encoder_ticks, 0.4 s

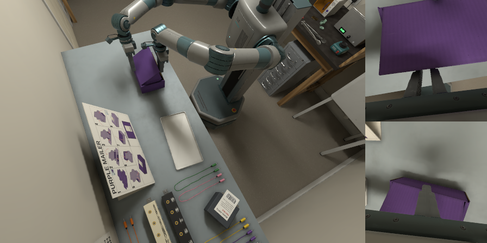R joints 98 11 -100 48 -64 79 32, 788 -37 93, 0 31 -95, 4 -95 -31, 0. L joints 112 11 -114 86 -66 73 70, 629 1 86, 0 0 -100, 4 -100 0, 20. Torso joints 591. Base. Camera 839 678 960, -23 -32 -92, -93 35 11
3162,2175,915,2594,1320,2942,2414,0,3319,2170,751,3026,1293,2881,2840,20,591,0,0,2048

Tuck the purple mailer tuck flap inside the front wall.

3196,2290,927,2763,1328,2936,2470,0,3313,2170,748,3023,1289,2876,2840,20,590,0,0,2048
